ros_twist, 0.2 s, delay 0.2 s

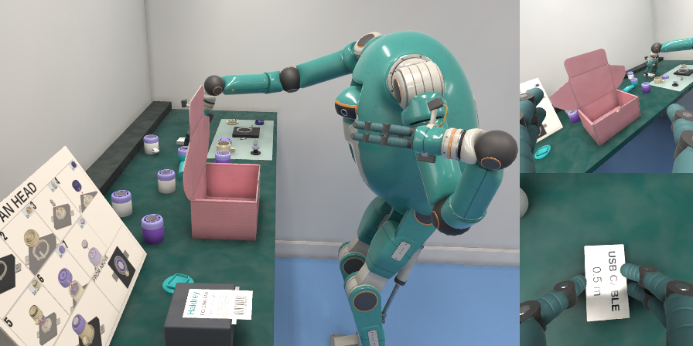R 686 -274 19, 43 -13 -89, -13 -99 8, 38, tips 0 -29 146, 12 23 147, -12 29 147. L 168 456 300, 83 -55 -7, -55 -79 -28, 126, tips 0 75 145, 12 -74 147, -12 -74 147. Base. Camera 384 1405 607, 2 -92 -39, -100 -3 2

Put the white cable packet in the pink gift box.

right_twist: {linear: {x: -0.012, y: 0.008, z: 0.155}, angular: {x: 0.00, y: 0.00, z: 0.00}}
right_gripper: {position: 0.023}
right_thumb: {thumb_x: 0.000, thumb_y: -0.007, thumb_z: -0.001}
right_index: {index_x: 0.000, index_y: 0.000, index_z: 0.000}
right_middle: {middle_x: 0.000, middle_y: 0.000, middle_z: 0.000}
left_twist: {linear: {x: 0.000, y: 0.000, z: 0.000}, angular: {x: 0.00, y: 0.00, z: 0.00}}
left_gripper: {position: 0.126}
left_thumb: {thumb_x: 0.000, thumb_y: 0.000, thumb_z: 0.000}
left_index: {index_x: 0.000, index_y: 0.000, index_z: 0.000}
left_middle: {middle_x: 0.000, middle_y: 0.000, middle_z: 0.000}
cmd_vel: {linear: {x: 0.000, y: 0.000}, angular: {z: 0.00}}
